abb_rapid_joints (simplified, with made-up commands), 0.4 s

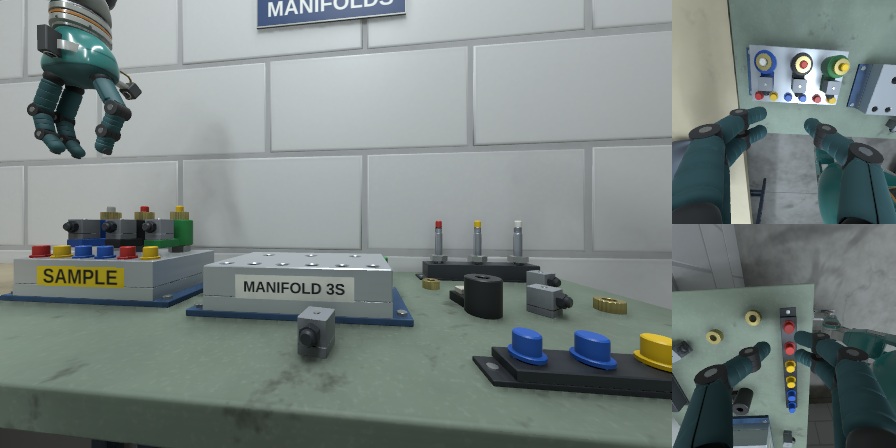R joints 99 106 -50 133 115 -93 -124, 356 -305 94, 0 1 -100, -100 1 0, 26, tips 0 -24 146, 12 19 147, -12 19 147. L joints 134 97 -77 93 -69 112 -60, 462 397 218, 1 -1 -100, 0 -100 1, 41, tips 0 31 145, 12 -27 146, -12 -27 146. Torso joints 370. Base. Head 6 0. Camera 183 9 105, 99 10 0, 10 -99 0
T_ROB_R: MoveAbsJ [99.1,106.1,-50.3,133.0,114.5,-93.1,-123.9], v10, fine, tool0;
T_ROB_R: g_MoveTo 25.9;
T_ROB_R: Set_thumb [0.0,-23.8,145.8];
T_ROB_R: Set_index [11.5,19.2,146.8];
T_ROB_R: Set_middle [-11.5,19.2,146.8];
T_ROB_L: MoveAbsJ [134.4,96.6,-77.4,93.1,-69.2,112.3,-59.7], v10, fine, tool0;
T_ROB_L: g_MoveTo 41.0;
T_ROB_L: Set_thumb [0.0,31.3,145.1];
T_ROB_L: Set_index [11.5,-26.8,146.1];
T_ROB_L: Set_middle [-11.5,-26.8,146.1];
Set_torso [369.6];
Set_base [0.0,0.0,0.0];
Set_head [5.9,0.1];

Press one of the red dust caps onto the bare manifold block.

T_ROB_R: MoveAbsJ [95.0,106.5,-52.4,135.1,110.4,-88.2,-124.1], v80, fine, tool0;
T_ROB_R: g_MoveTo 17.2;
T_ROB_R: Set_thumb [0.0,-20.1,145.7];
T_ROB_R: Set_index [11.5,19.1,147.2];
T_ROB_R: Set_middle [-11.5,19.1,147.2];
T_ROB_L: g_MoveTo 44.8;
T_ROB_L: Set_thumb [0.0,32.0,146.0];
T_ROB_L: Set_index [11.5,-30.2,146.9];
T_ROB_L: Set_middle [-11.5,-30.2,146.9];
Set_base [0.1,0.0,0.0];
Set_head [5.9,0.0];
